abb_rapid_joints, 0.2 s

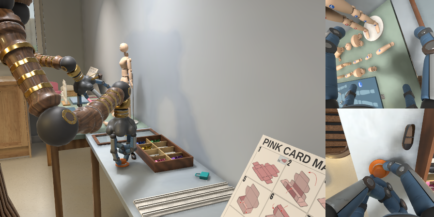R joints 60 39 -107 115 37 -100 104, 488 -113 36, 0 0 -100, 70 -71 0, 0, tips 0 35 115, 25 -1 185, 0 -8 139, -23 -1 184. L joints 107 69 -129 144 8 -81 165, 448 467 180, 52 35 -78, 45 -89 -10, 195, tips 0 110 179, 110 0 179, 0 -110 179, -110 0 179. Torso joints 460. Base. Camera 278 -1301 500, 30 93 -21, 95 -31 0
T_ROB_R: MoveAbsJ [59.6,38.6,-106.7,115.2,37.4,-99.8,104.3], vmax, fine, tool0;
T_ROB_R: g_MoveTo 0.0;
T_ROB_R: Set_thumb [0.0,34.8,114.6];
T_ROB_R: Set_index [24.6,-0.7,184.6];
T_ROB_R: Set_middle [0.3,-7.6,139.5];
T_ROB_R: Set_ring [-23.4,-0.8,183.7];
T_ROB_L: MoveAbsJ [107.0,69.0,-129.2,144.0,7.8,-81.2,165.0], vmax, fine, tool0;
T_ROB_L: g_MoveTo 195.4;
T_ROB_L: Set_thumb [0.0,109.7,178.8];
T_ROB_L: Set_index [109.8,0.0,178.8];
T_ROB_L: Set_middle [0.0,-109.8,178.8];
T_ROB_L: Set_ring [-109.8,0.0,178.8];
Set_torso [460.5];
Set_base [0.0,0.0,0.0];

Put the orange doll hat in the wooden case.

T_ROB_R: MoveAbsJ [56.5,39.5,-103.1,115.8,39.3,-101.9,105.1], vmax, fine, tool0;
T_ROB_R: Set_thumb [0.0,33.5,120.1];
T_ROB_R: Set_index [14.2,-0.9,180.5];
T_ROB_R: Set_middle [-0.1,-15.8,127.8];
T_ROB_R: Set_ring [-12.8,-0.8,179.1];
